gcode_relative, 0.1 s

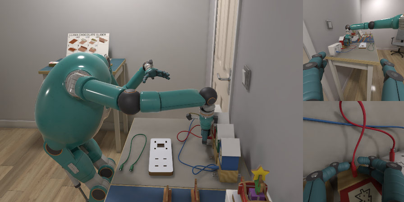R 623 -321 26, 5 30 -95, 20 93 30, 16, tips 0 -17 130, 12 16 130, -12 17 131. L 403 185 147, 25 -97 -7, -96 -24 -13, 126, tips 0 75 145, 12 -74 147, -12 -74 147. Base. Camera 430 -1385 623, -3 93 -37, 100 3 -2

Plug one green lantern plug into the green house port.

T1 G91 G1 X-6.3 Y-2.4 Z6.3 A0.0 B0.0 C0.0 S15.9
